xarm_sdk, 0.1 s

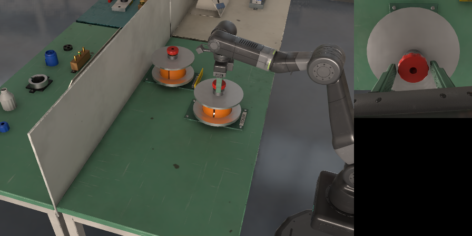R 635 -112 159, 0 0 -100, 17 -99 0, 63. Base. Camera 339 1075 1033, 28 -70 -66, -93 -37 0
arm.set_servo_cartesian([635.2, -111.8, 158.8, -179.8, 0.0, 9.6])
arm.set_gripper_position(490)
base.move(0.0, 0.0, 0.0)

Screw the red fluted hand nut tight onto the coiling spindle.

arm.set_servo_cartesian([635.3, -112.4, 159.0, -179.8, 0.0, 33.6])
base.move(0.1, 0.1, 0.0)
